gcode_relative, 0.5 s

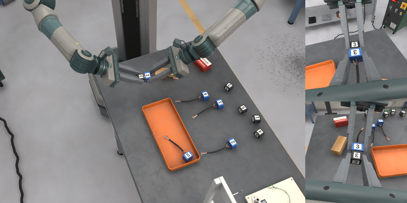R 489 321 114, -46 65 -60, 84 53 -8, 27. L 466 357 113, 39 -69 -62, -83 -55 9, 31. Camera 1205 690 1181, -50 -22 -84, -40 92 0

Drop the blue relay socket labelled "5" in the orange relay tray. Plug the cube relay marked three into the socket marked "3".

T1 G91 G1 X0.3 Y-0.2 Z-0.6 A1.2 B1.0 C1.4 S0.0
T2 G91 G1 X0.2 Y0.4 Z-0.2 A0.0 B0.0 C0.0 S0.3
